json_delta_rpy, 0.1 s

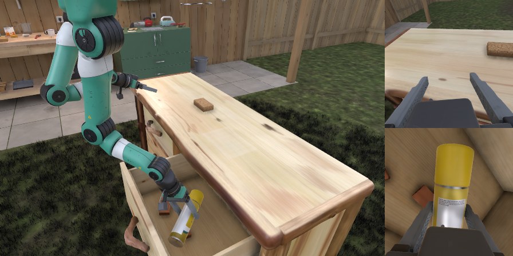R 179 -351 749, 34 -18 -92, 58 -73 36, 56. L 273 284 1016, 84 26 -48, 29 -96 0, 80. Base. Camera -100 -913 1495, 40 76 -51, 88 -47 0

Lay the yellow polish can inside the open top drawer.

{"right": {"position": {"x": 4.1, "y": -12.0, "z": -6.8}, "rotation": {"roll": 0.1, "pitch": 1.1, "yaw": -1.0}, "grip": 0.58}}
